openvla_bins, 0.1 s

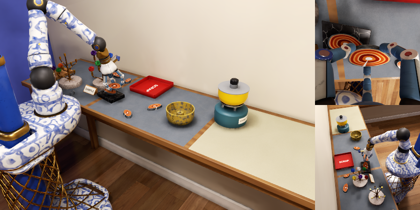R -240 -117 1580, 23 76 60, 44 47 -77, 57, tips 0 -35 146, 30 18 146, -34 19 147. Base. Camera 1631, -3 -87 -50

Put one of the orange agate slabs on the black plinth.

122 128 140 122 132 142 75 128 128 128 128 128 128 128 128 128 128 128 128
